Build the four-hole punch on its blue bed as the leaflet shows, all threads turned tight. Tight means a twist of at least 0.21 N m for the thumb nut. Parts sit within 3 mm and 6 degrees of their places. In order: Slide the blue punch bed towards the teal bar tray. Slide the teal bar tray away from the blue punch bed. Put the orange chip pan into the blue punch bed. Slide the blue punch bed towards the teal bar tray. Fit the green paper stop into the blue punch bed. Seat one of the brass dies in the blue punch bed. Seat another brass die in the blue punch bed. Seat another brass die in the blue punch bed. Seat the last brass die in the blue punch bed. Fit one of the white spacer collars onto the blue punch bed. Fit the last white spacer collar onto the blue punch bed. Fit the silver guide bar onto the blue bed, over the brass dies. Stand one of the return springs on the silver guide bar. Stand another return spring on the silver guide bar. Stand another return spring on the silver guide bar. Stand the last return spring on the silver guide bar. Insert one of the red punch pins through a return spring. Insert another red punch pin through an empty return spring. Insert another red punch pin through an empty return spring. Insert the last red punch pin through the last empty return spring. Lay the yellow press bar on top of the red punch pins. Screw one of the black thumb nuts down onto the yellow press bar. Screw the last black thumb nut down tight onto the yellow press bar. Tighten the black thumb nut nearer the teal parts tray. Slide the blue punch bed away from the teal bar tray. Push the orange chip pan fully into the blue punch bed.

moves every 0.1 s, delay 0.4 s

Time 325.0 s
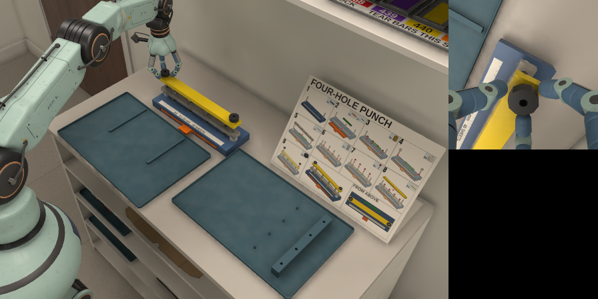C547 R456752576500600500562500578037t500473646i523513647m478513647e423670498

R500500500499446500500
R500500500500448500500
R500500500500446500500
R500500500499447500500
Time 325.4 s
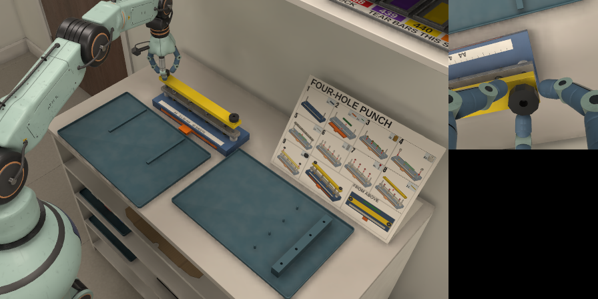C547 R456752576500600500485500599037t500473646i523513647m478513647e423670498

R500500500499446500500
R500500500500447500500
R500500500500446500500
R500500500499447500500
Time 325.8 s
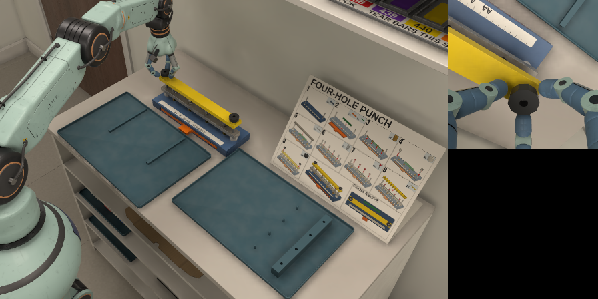C547 R456752576500600500418500557037t500473646i523513647m478513647e423670498

R500500500499446500500
R500500500500449500500
R500500500500469500500
hold
